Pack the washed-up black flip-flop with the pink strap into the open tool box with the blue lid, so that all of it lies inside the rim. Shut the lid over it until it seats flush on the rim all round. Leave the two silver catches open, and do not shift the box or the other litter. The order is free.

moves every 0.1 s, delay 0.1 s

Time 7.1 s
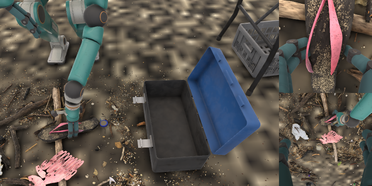C548 R401602400499600501599501511126t500425646i512574647m488574647e332570408 L420719390475596486461503592058t500539645i512463646m488466646e455620455

L508471501500496500500
L516467503501492500500t500488499i500509499m500510499
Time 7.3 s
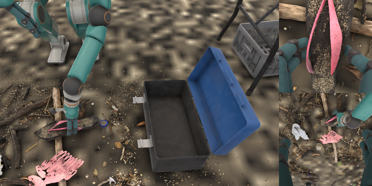C548 R401602400499600501599501511126t500425646i512574647m488574647e332570408 L420713390475596485460504591057t500539645i512464646m488467646e458622459

L526466504501488500500
L533467504501484500500
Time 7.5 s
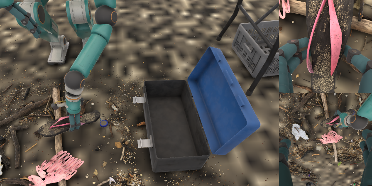C548 R401602400499600501599501511126t500425646i512574647m488574647e332570408 L423708391476596485455503589056t500538645i512464646m488467646e464625464

L537468505502482500500
L537468505502482500500e524503518
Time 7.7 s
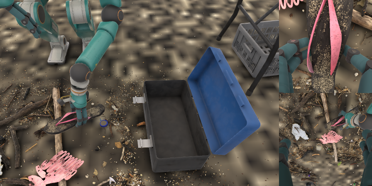C548 R401602400499600501599501511126t500425646i512574647m488574647e332570408 L431700392478596483445502583055t500538645i512465646m488467646e469627470

L539470505501483500500
L541474506501483500500
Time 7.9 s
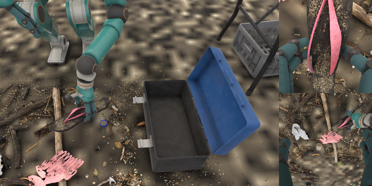C548 R401602400499600501599501511126t500425646i512574647m488574647e332570408 L441692393481596481431501573053t500537645i512465646m488468646e475628474

L544478507502482500500
L546482507502483499500
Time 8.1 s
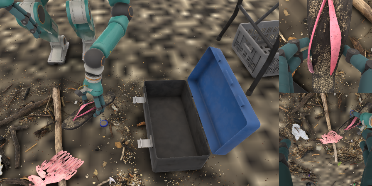C548 R401602400499600501599501511126t500425646i512574647m488574647e332570408 L450686395484597479422500563053t500537645i512465646m488468646e479628478

L549487507501483499500
L550491507501484500500
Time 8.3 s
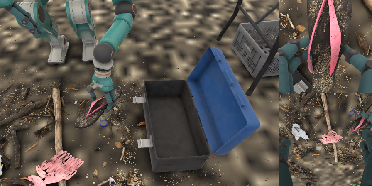C548 R401602400499600501599501511126t500425646i512574647m488574647e332570408 L461683396487597479415500552053t500536645i512466646m488468646e483628481

L550496508501485500500t500488498i500509498m500511498
L551499508502485500500
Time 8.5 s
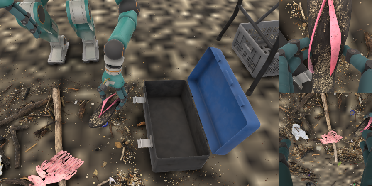C548 R401602400499600501599501511126t500425646i512574647m488574647e332570408 L472681398490597478409500541052t500536645i512466646m488468646e487627484

L551500507501485499500
L551500508501486499500
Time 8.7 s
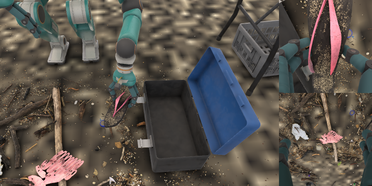C548 R401602400499600501599501510126t500425646i512574647m488574647e332570408 L483681400492597478405499531051t500536645i512466646m488469646e490627487

L551500508501486499500e517494506
L550501508501485500500e517493504
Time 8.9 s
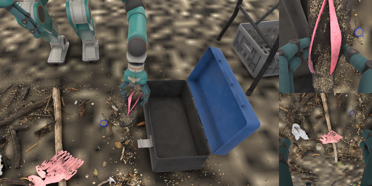C548 R401602400499600501599501510126t500425646i512574647m488574647e332570408 L495681401495597478402499520051t500536645i512467646m488469646e493626488

L551500507501485500500
L550500507501486499500
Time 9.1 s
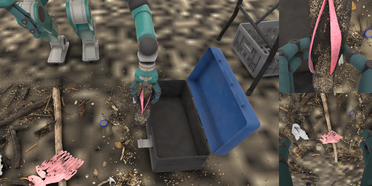C548 R401602400499600501599501510126t500425646i512574647m488574647e332570408 L506682403497598479400499509051t500536645i512467646m488469646e497624489

L547500507501487499500
L544500507501488500500
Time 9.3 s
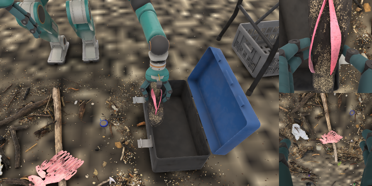C548 R401602400499600501599501511126t500425646i512574647m488574647e332570408 L517682405500598480400500498051t500536645i512467646m488470646e500623489

L534500505501490500500
L522499503500493499500
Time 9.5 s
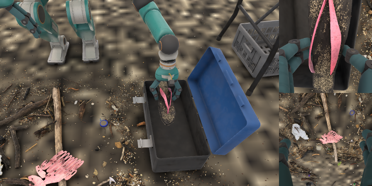C548 R401602400499600501599501510126t500425646i512574647m488574647e332570408 L526682406501598481401499489050t500536645i512467646m488470646e502621489

L511499501
hold
